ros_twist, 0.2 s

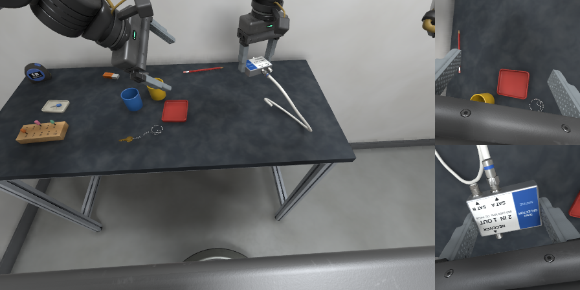R 625 -138 1000, -5 5 -100, -41 91 6, 74. L 566 90 1049, 35 -55 -75, -87 11 -49, 110. Camera 121 -4 1342, 57 -3 -82, -6 -100 0

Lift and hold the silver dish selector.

right_twist: {linear: {x: -0.070, y: -0.047, z: 0.064}, angular: {x: 0.01, y: 0.11, z: -0.93}}
right_gripper: {position: 0.065}
left_twist: {linear: {x: 0.000, y: 0.000, z: 0.000}, angular: {x: 0.00, y: 0.00, z: 0.00}}
left_gripper: {position: 0.110}
